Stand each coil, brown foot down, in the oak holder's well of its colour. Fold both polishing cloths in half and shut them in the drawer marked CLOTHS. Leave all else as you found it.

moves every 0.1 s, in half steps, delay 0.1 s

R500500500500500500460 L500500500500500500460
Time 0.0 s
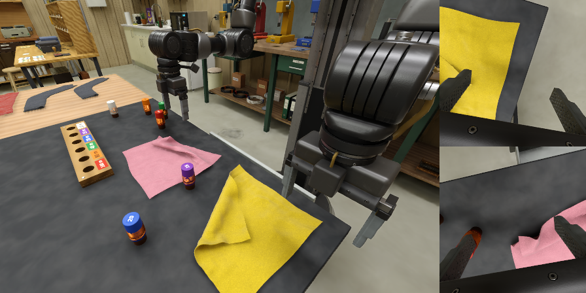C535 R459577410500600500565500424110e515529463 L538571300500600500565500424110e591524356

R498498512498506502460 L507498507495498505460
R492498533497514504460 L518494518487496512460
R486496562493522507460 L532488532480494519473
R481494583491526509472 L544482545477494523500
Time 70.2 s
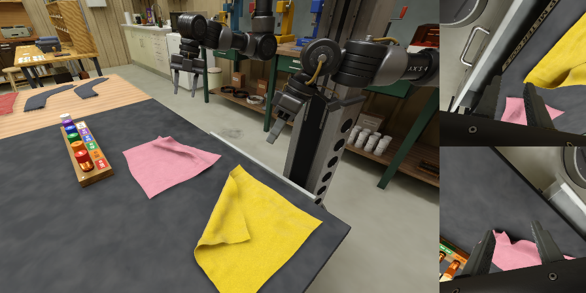C535 R465566425479596483597523506050e539534473 L532575363466594498453481414032e628529360

hold
hold
L498504514499506504500 B500500500
L498510529499510508500
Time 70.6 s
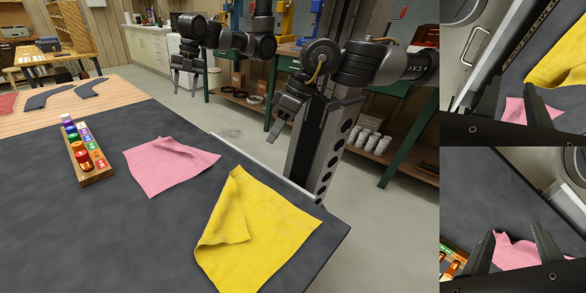C535 R465566425479596483597523506050e539534473 L532575363466594498453481414032e627529360

L508518533499514508500e465468307
L518528546501516508500e455468357
L526534561503518508500e459480417
L530542575503520510500
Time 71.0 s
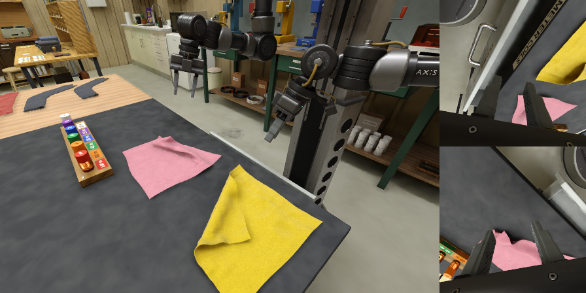C535 R465566425479596484597522506050e539535473 L532577369461592500447478418032e621525330

L529554585506524513500
L527572583506526515500
L522592564504526516500
L515604538498526516500
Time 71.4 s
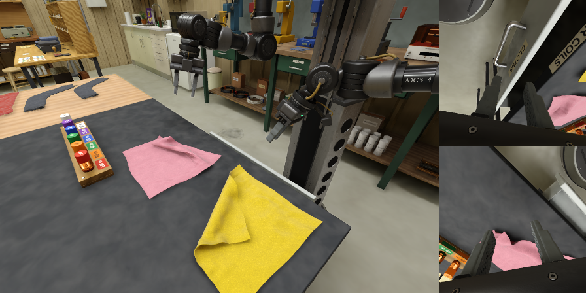C535 R465566425479596483597523506050e539534473 L538590385454588510436475427032e619524329

L507604511492524517500
L501592496488520516500
L498572486490514513500
L498550488491508509500
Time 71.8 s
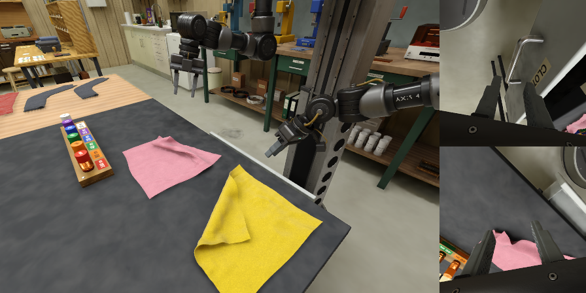C535 R465566425479596483597523506050e539534473 L540608387446583513430465438032e619526333

L501526492
hold
L500500500500500500500
hold
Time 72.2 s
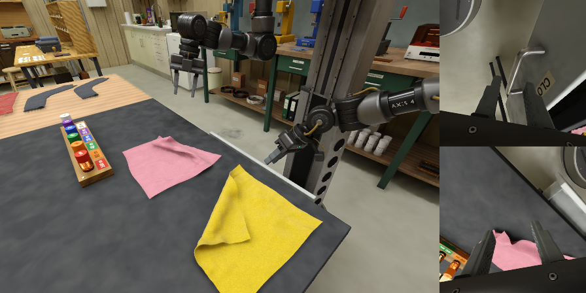C535 R465566425479596483597523506050e539534473 L540613386444582512429461441032e617527335

L500500500
L490512501
L480528503
L466542504
L464548505
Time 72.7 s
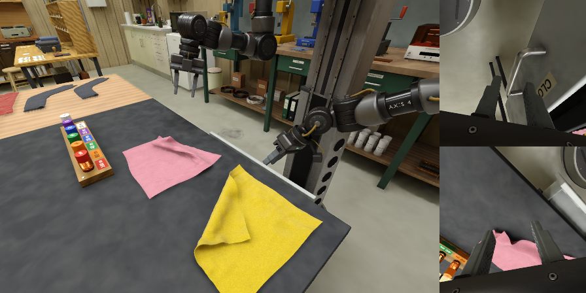C535 R465566425479596483597523506050e539534473 L538615386444582512429461441032e616528336

L464544505
L472538504
L482524500
hold
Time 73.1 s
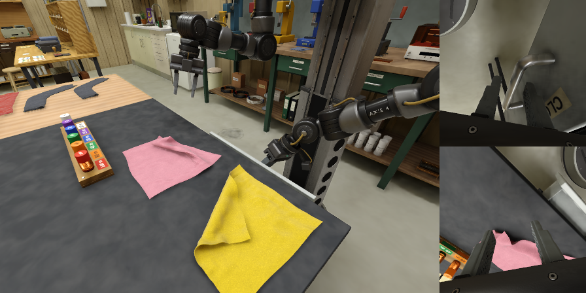C535 R465566425479596483597522506050e539534473 L532624387444582512429461441032e609531342

hold
L502500500500500500478
hold
hold
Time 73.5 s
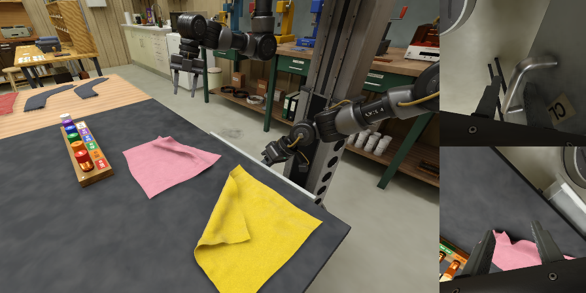C535 R465566425479596483597523506050e539534473 L530625387444582512429461441032e607531342

hold
Le493498493
Le484498486
L498500500500500500497e473496477
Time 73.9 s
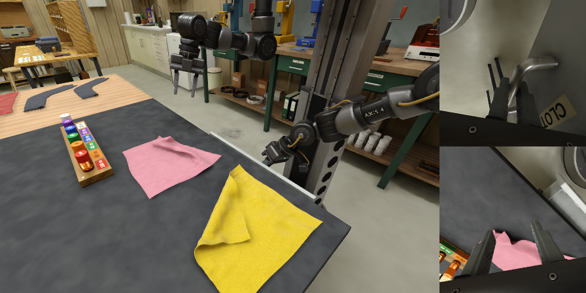C535 R465566425479596483597523506050e539534473 L531625387444582512429461441012e607531342

Le466496472
Le464496472
L500500502e464494474
L511500509499500496500
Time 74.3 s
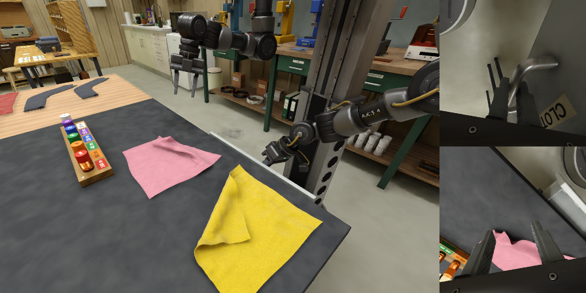C535 R465566425479596483597523506050e539534473 L531625387444582512430461441012e602531338

L525500521499500490500
L543500537498498484500
L559502549497498480500
L572502561497498478500
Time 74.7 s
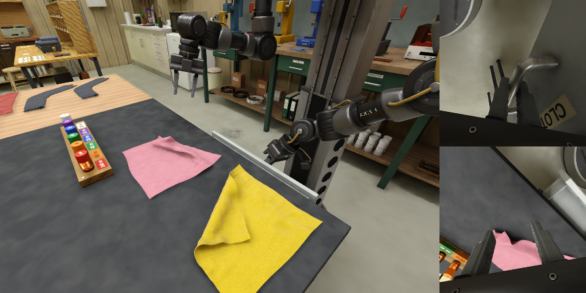C535 R465566425479596483597522506050e539534473 L534625390447584511429463440012e600531338

L581502568497498476500e521508538
L586502572497498474500
L588502573496498472500
L588502573495500474500
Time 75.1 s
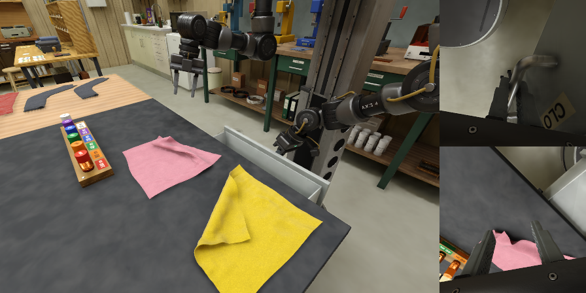C535 R465566425479596483597523506050e539534473 L546626400456590509427471438012e605532344

L588502575497500474500
L581502568497500474500
L575500563497500474500
L559500551497500478500
